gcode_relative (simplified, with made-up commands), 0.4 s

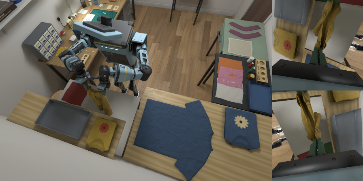R 550 -26 454, 37 14 -92, 93 -5 37, 4. L 550 122 454, 37 -13 -92, -93 -5 -37, 4. Base. Camera 891 562 1382, -41 -20 -89, -30 95 -7

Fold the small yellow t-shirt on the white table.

T1 G91 G1 X0.0 Y0.0 Z0.0 A0.0 B0.0 C0.0 S5.4
T2 G91 G1 X0.0 Y0.0 Z0.0 A0.0 B0.0 C0.0 S5.8
